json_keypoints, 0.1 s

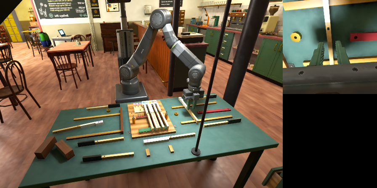R 441 338 804, 0 0 -100, 0 100 0, 24. Base. Camera 1131 -67 1323, -86 13 -49, 16 99 -3
{"arm": {"points": [441.7, 338.6, 923.7, 441.2, 315.9, 803.8, 441.4, 360.2, 803.6]}, "base": [0.0, 0.0, 0.000]}

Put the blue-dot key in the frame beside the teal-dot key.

{"arm": {"points": [442.5, 337.2, 905.8, 442.1, 314.8, 785.8, 442.3, 359.0, 785.7]}}
